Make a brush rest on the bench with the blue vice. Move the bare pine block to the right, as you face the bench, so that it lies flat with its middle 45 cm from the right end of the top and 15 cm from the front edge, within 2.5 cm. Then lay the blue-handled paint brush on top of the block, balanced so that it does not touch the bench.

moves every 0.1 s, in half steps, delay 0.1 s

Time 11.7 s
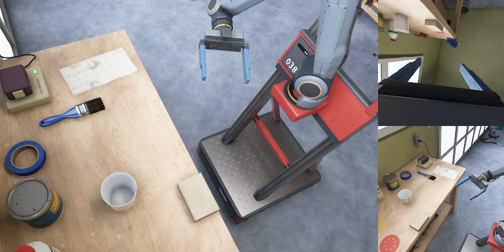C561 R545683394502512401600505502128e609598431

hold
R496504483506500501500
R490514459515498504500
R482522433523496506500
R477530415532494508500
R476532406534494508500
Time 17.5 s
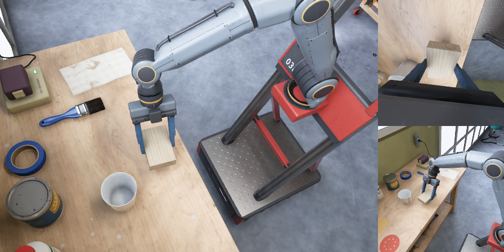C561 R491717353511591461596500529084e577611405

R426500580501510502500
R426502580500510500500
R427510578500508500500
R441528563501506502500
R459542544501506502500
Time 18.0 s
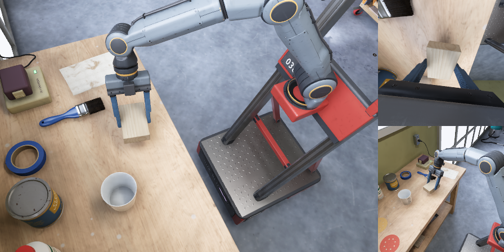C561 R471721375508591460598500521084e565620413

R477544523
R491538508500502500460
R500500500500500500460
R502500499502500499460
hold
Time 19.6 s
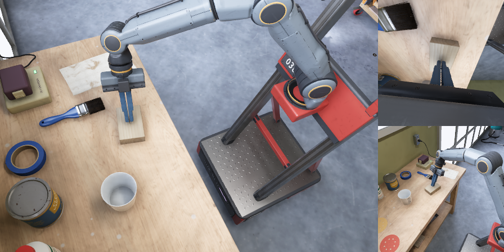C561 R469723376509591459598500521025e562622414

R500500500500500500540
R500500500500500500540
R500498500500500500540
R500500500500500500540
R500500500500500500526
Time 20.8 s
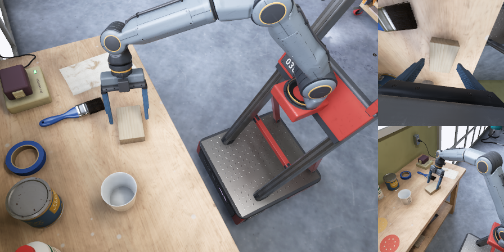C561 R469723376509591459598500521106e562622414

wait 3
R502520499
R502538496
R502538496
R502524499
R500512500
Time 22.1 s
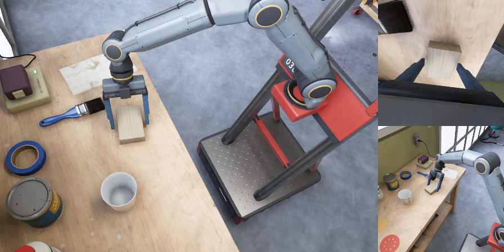C561 R470731376509591459598500522106e560624413

hold
hold
R500500500500500500460
R500500500500500500490
R500500500500500500490
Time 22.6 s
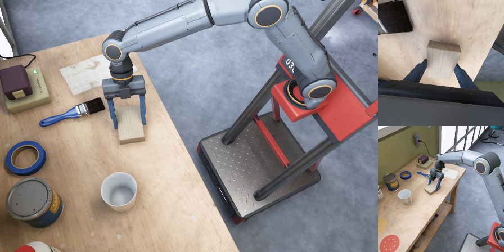C561 R470731376509591459598500521084e560624413

R500500500500500500490
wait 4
R499492503
R496484505
R492484510
R489494512
R493498507
hold
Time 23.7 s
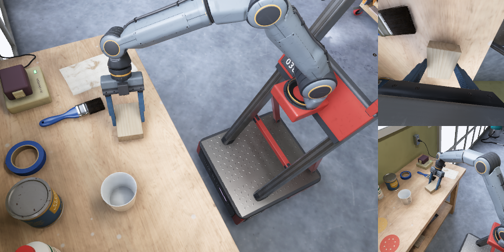C561 R468728378509591459598500521084e560624414

hold
hold
R500506500
R500512500
R500512500
R500508500500500500519
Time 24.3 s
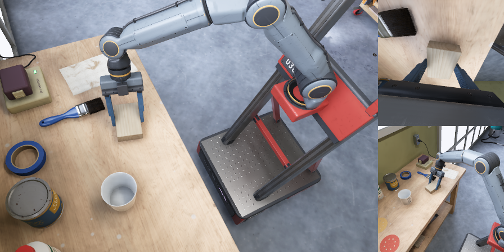C561 R468730378509591459598500521084e559625414

hold
hold
hold
hold
hold
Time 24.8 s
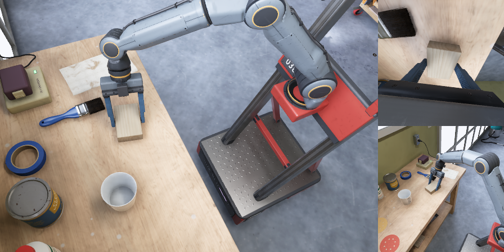C561 R468731378509591459598500521103e559625414

hold
hold
R498472501
R492448503499498503500
R481448508498488511500
R471466510496478519500
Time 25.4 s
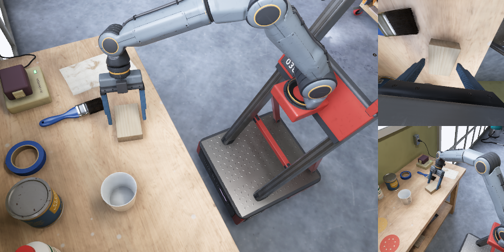C561 R466724378508591459597502523103e561624415

R469478508497472524500
R471488507497472524500
R472494509497472524500
R472494509499472524497
R473496506502472525500
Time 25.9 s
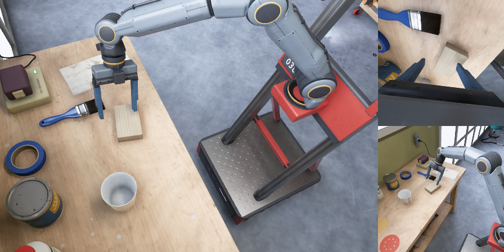C561 R458719381499590457585523547103e560624416

R474498508502474525500
R472500509502474525500
R472498509504472524493
R472500509506472523500
R472500509507474524500
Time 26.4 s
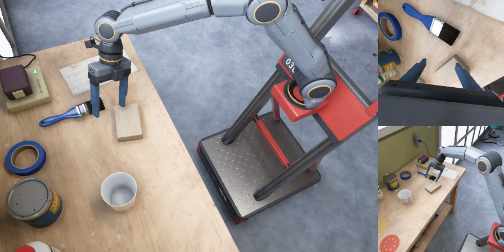C561 R451719383489590458562539568095e560624417

R472500509507474524500
R475500509508472523495
R475502509510472522500
R472500509511474524497
R472502509513474523500
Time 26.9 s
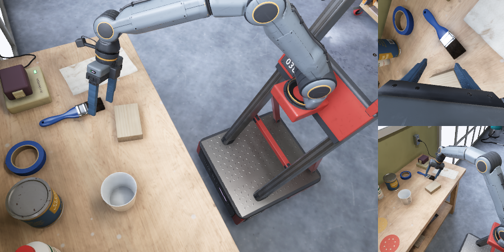C561 R443719386480590461532543584087e560624417

R473502510512474521497
R472502509513472520500
R473502510514472522497
R472504509516474521500
R473506510518474519500
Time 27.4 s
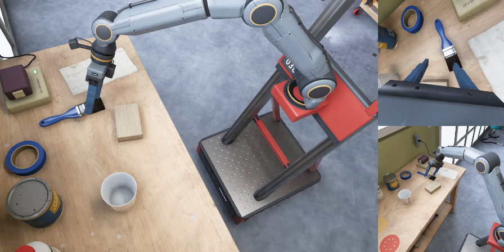C561 R436720388471589466500535594081e558626416

R474508508518474519500
R475508509518474517495
R478510507520474516500
R480514506520474516500
R484516506519476514500
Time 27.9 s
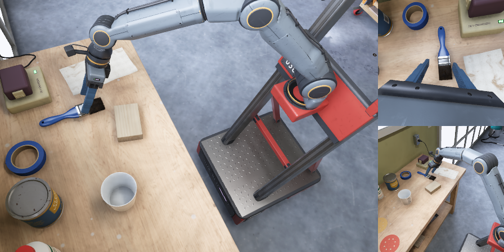C561 R429722391464589474471516595076e556628415

R489520505518478512500
R492514503514482510500
R496510501510488508500
R498506501505494504500
R500500500
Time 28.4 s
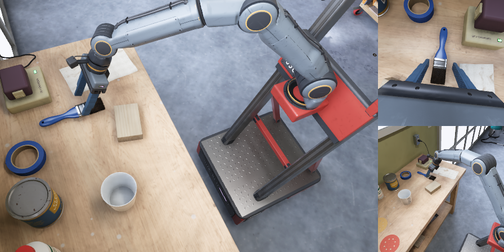C561 R427726391459589479455500589076e556628414

hold
hold
hold
R495518496502500499495
R490532492
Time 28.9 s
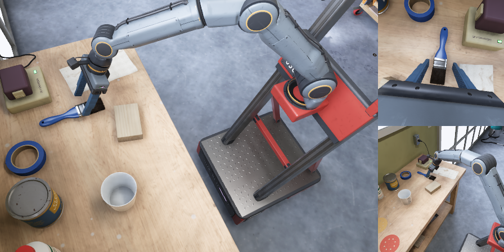C561 R426727391459589480455500589076e555629414

R490532492
R495520496
R499510498
R500504500
hold
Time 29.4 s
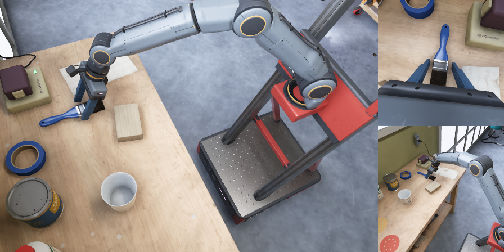C561 R425733390460589480455499589071e553632413

R500502500500500500460
R500500500500500500460
R500502500500500500460
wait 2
R500498500500500500460
R500498500500500500490
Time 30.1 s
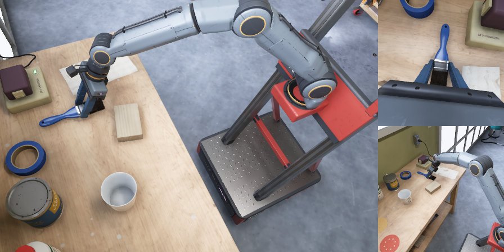C561 R425733390460589480455499589050e553632413

R500500500500500500490
R500500500500500500490
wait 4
R502482499
R506464498
R513444498
R524432496500502500500
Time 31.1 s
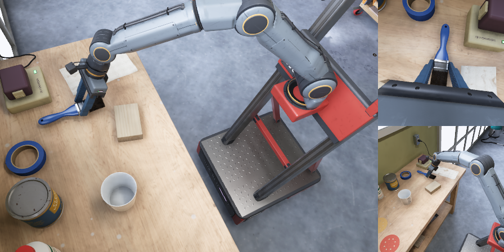C561 R426726390459589480455499589050e555629413

R548436492499504498500
R569452488499504498500
R584472485500504500500
R591490485502504499500
R593498484501506497500
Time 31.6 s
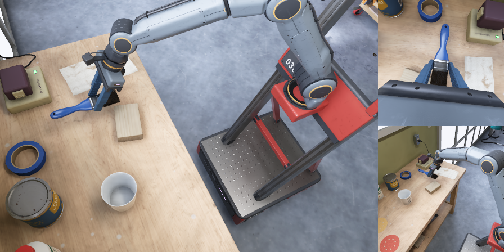C561 R445715387458589482458499591050e573614412

R593500484
R593502484500504500500
R590504483500504500500
R581512485501504497500
R564522488501504497500
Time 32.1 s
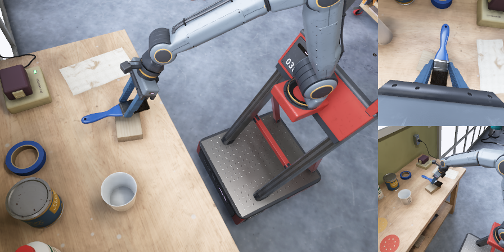C561 R470716382458589483463500593050e592603412

R539526493
R518524498
R504514499
hold
hold
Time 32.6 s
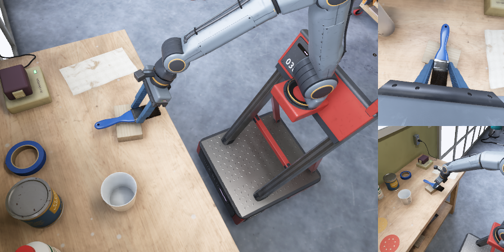C561 R475721382458589484464500593050e594603411

hold
R500508500
R500514500
R499512498
R500506500499500503525
R500504500
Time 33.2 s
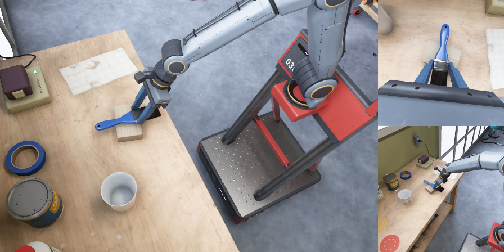C561 R475723381458589484464500593050e593603411

hold
hold
hold
hold
R500496500500500500503
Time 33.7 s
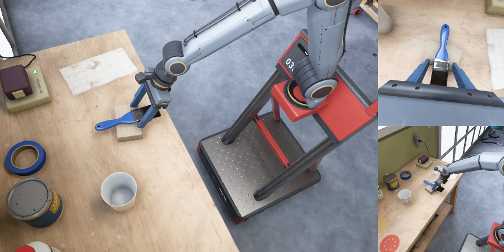C561 R475724381457589484464499593075e593603411

R500482500
R503464501500500500506
R509444503
R519432507502500499506
R533430509
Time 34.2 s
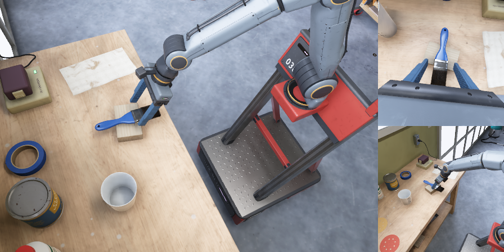C561 R476714382457589484464499593090e600600412

R543434514
R549438516
R549444516
R540456514
R528468510
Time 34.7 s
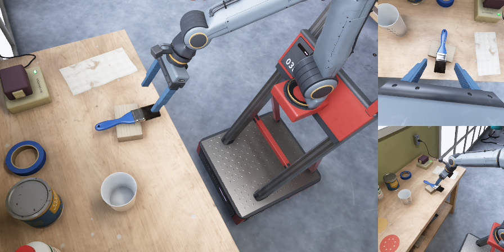C561 R489697386457589484464499593090e618596416

R513484506
R504494502
hold
hold
hold
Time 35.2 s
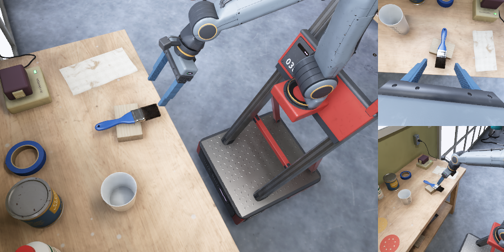C561 R491694387458589484464499593090e620596416

hold
hold
hold
hold
hold
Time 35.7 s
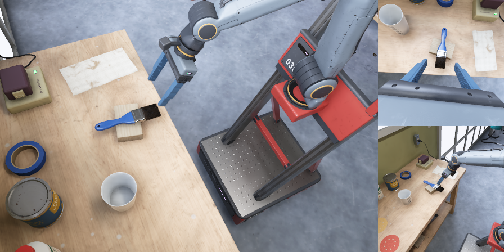C561 R491694387458589484464499593090e620596416

hold
hold
hold
hold
hold
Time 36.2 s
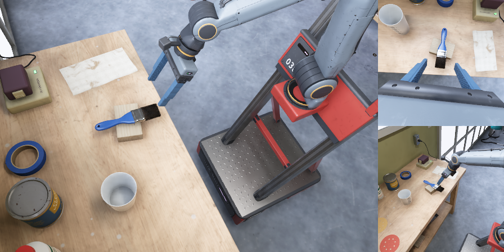C561 R491694387458589484464499593090e620596416

done
